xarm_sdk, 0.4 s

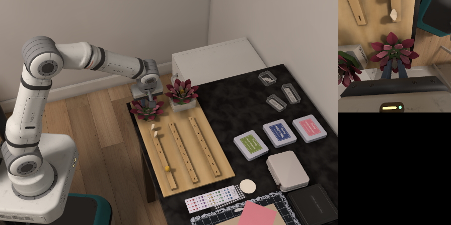R 437 313 61, -11 24 -97, -91 -41 0, 16. Base. Camera 642 -741 1258, -7 64 -76, 100 9 -2
arm.set_servo_cartesian([437.3, 312.7, 61.3, 179.8, 15.2, -65.9])
arm.set_gripper_position(125)
base.move(0.0, 0.0, 0.0)

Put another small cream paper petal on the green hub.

arm.set_servo_cartesian([436.6, 311.1, 58.3, 181.4, 17.2, -66.3])
arm.set_gripper_position(103)
base.move(-0.2, 0.1, 0.0)
